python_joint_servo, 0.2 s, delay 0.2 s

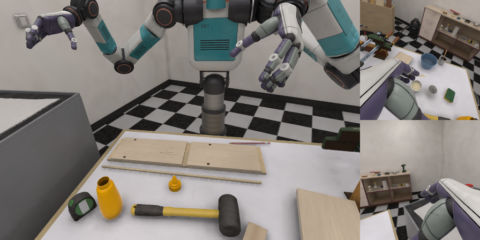R joints -16 45 63 136 60 -75 60, 378 -469 467, 68 33 -66, 63 -73 28, 93, tips 15 -10 122, 21 103 119, 4 105 123, -13 105 119, -28 101 98. L joints 53 38 -29 128 51 -96 105, 509 92 439, 19 -72 -67, -86 -46 24, 93, tips 15 10 122, 21 -103 119, 4 -105 123, -13 -106 119, -28 -102 98. Torso joints 434. Camera 933 46 555, -84 -20 -50, -20 98 -5
right.servo_j([-0.283, 0.791, 1.100, 2.371, 1.045, -1.310, 1.039])
right.gripper.move(0.093)
right.move_thumb(0.015, -0.010, 0.122)
right.move_index(0.021, 0.103, 0.119)
right.move_middle(0.004, 0.105, 0.123)
right.move_ring(-0.013, 0.105, 0.119)
right.move_little(-0.028, 0.101, 0.098)
left.servo_j([0.927, 0.667, -0.498, 2.233, 0.885, -1.671, 1.832])
left.gripper.move(0.093)
left.move_thumb(0.015, 0.010, 0.122)
left.move_index(0.021, -0.103, 0.119)
left.move_middle(0.004, -0.105, 0.123)
left.move_ring(-0.013, -0.106, 0.119)
left.move_little(-0.028, -0.102, 0.098)
torso.move(0.434)

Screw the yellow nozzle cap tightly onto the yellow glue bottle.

right.servo_j([-0.276, 0.780, 1.047, 2.390, 0.974, -1.291, 1.088])
left.servo_j([0.932, 0.637, -0.563, 2.242, 0.817, -1.718, 1.879])
left.move_thumb(0.015, 0.006, 0.122)
left.move_index(0.021, -0.100, 0.120)
left.move_middle(0.004, -0.101, 0.123)
left.move_ring(-0.013, -0.102, 0.119)
left.move_little(-0.028, -0.100, 0.099)
